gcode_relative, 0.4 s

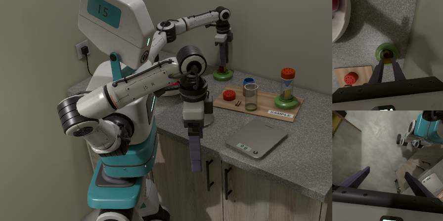R 324 -393 383, 0 0 -100, 0 100 0, 128. L 417 684 86, 3 -2 -100, 34 94 -1, 29. Base. Camera 386 -1257 1076, -13 83 -54, 99 9 -10

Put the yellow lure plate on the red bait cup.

T2 G91 G1 X1.4 Y-1.1 Z-0.4 A0.0 B-0.1 C-0.2 S26.8
